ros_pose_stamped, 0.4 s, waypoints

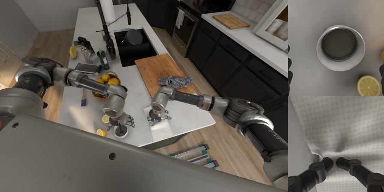R 399 14 32, 0 0 -100, 51 -86 0, 3, tips 0 -13 144, 23 101 130, 0 8 145, -23 102 130. L 283 206 96, -3 5 -100, -51 86 6, 126, tips 0 76 145, 23 -74 146, 0 -74 147, -23 -75 147. Base. Head 15 56. Camera 119 18 723, 54 14 -83, 26 -97 0
right_pose: {position: {x: 0.3991, y: 0.0137, z: 0.0316}, orientation: {x: -0.965, y: -0.262, z: 0.000, w: 0.001}}
right_gripper: {position: 0.0031}
right_thumb: {thumb_x: 0.0000, thumb_y: -0.0131, thumb_z: 0.1439}
right_index: {index_x: 0.0230, index_y: 0.1012, index_z: 0.1298}
right_middle: {middle_x: 0.0000, middle_y: 0.0077, middle_z: 0.1447}
right_ring: {ring_x: -0.0230, ring_y: 0.1016, ring_z: 0.1299}
left_pose: {position: {x: 0.2831, y: 0.2059, z: 0.0957}, orientation: {x: 0.265, y: -0.964, z: -0.028, w: 0.007}}
left_gripper: {position: 0.1261}
left_thumb: {thumb_x: 0.0000, thumb_y: 0.0756, thumb_z: 0.1450}
left_index: {index_x: 0.0230, index_y: -0.0737, index_z: 0.1465}
left_middle: {middle_x: 0.0000, middle_y: -0.0738, middle_z: 0.1468}
left_ring: {ring_x: -0.0230, ring_y: -0.0746, ring_z: 0.1469}
base: {forward: 0.0000, left: 0.0000, turn_left: 0.000}
head: {pan: 0.260, tilt: 0.979}

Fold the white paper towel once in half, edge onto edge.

right_pose: {position: {x: 0.3989, y: 0.0133, z: 0.0178}, orientation: {x: -0.965, y: -0.262, z: 0.000, w: 0.001}}
right_gripper: {position: 0.0088}
right_thumb: {thumb_x: 0.0000, thumb_y: -0.0141, thumb_z: 0.1452}
right_index: {index_x: 0.0230, index_y: 0.1024, index_z: 0.1288}
right_middle: {middle_x: 0.0000, middle_y: 0.0125, middle_z: 0.1464}
right_ring: {ring_x: -0.0230, ring_y: 0.1027, ring_z: 0.1288}
left_pose: {position: {x: 0.2830, y: 0.2062, z: 0.0957}, orientation: {x: 0.265, y: -0.964, z: -0.027, w: 0.007}}
left_thumb: {thumb_x: 0.0000, thumb_y: 0.0757, thumb_z: 0.1449}
left_index: {index_x: 0.0230, index_y: -0.0739, index_z: 0.1464}
left_middle: {middle_x: 0.0000, middle_y: -0.0740, middle_z: 0.1467}
left_ring: {ring_x: -0.0230, ring_y: -0.0745, ring_z: 0.1470}
